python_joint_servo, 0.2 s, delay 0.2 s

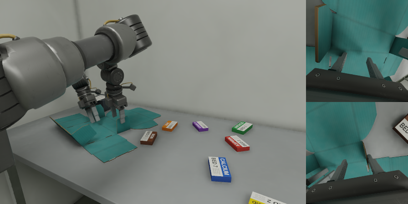R joints 103 9 -115 78 -61 8 6, 631 -83 69, 19 9 -98, -40 -90 -16, 60. L joints 94 9 -117 56 -52 36 -55, 648 75 29, -8 -40 -91, -37 -84 40, 59. Torso joints 634. Base. Camera -78 -608 403, 86 42 -29, 43 -90 -4
right.servo_j([1.796, 0.159, -2.000, 1.368, -1.072, 0.146, 0.107])
right.gripper.move(0.060)
left.servo_j([1.647, 0.152, -2.041, 0.970, -0.914, 0.630, -0.966])
left.gripper.move(0.059)
torso.move(0.634)
base.move(0.000, 0.000, 0.000)

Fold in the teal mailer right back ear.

right.servo_j([1.709, 0.150, -1.982, 1.319, -0.962, 0.073, 0.088])
left.servo_j([1.637, 0.150, -2.040, 0.962, -0.906, 0.634, -0.969])
left.gripper.move(0.060)
